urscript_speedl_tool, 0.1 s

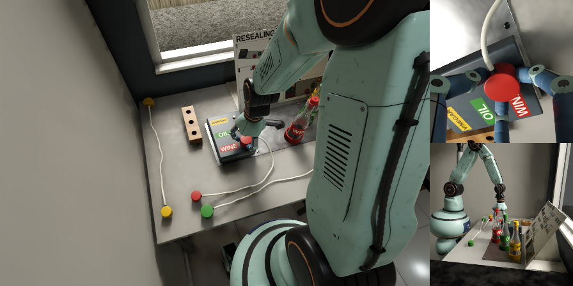R 111 620 388, -2 100 5, -62 3 -79, 35, tips 0 -25 146, 23 14 146, -21 13 145. Base. Head -17 59. Camera 698, 0 86 52, 100 0 0

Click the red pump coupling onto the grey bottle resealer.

speedl(in_tool([0.001, 0.000, 0.037, 0.00, 0.00, 0.00]), a=5)
rq_move(219)
set_thumb([0.000, 0.026, -0.015])
set_index([-0.030, -0.015, -0.026])
set_middle([0.026, -0.015, -0.026])
set_base([0.000, 0.000, 0.00])
set_head([0.00, 0.00])
